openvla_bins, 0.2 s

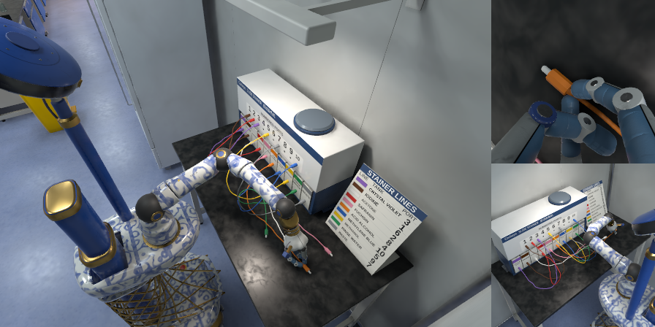R 223 390 1070, 31 90 30, -46 -13 88, 15, tips 0 28 102, 9 1 144, -8 1 145. Base. Camera 1892, -3 -71 -70

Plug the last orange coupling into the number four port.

127 125 127 128 125 127 0 128 128 128 128 128 128 128 128 128 128 128 128
